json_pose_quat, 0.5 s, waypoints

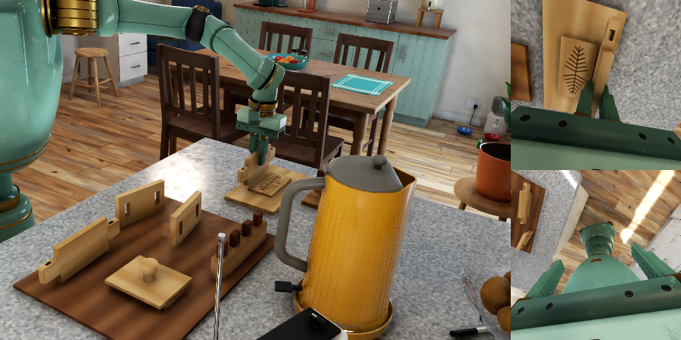R 346 -44 447, 0 0 -100, 0 -100 0, 110. L 188 663 75, -1 -1 -100, -64 -77 1, 11. Base. Camera 1275 375 568, -88 23 -42, 22 97 8
{"right": {"position": [0.346, -0.044, 0.447], "rotation": [0.000, 1.000, 0.001, -0.002], "gripper": 0.110}, "left": {"position": [0.188, 0.663, 0.075], "rotation": [0.004, 0.941, -0.340, -0.002], "gripper": 0.011}, "base": [0.000, 0.000, 0.000]}

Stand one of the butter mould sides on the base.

{"left": {"position": [0.189, 0.664, 0.062], "rotation": [0.002, 0.940, -0.340, -0.001], "gripper": 0.000}}
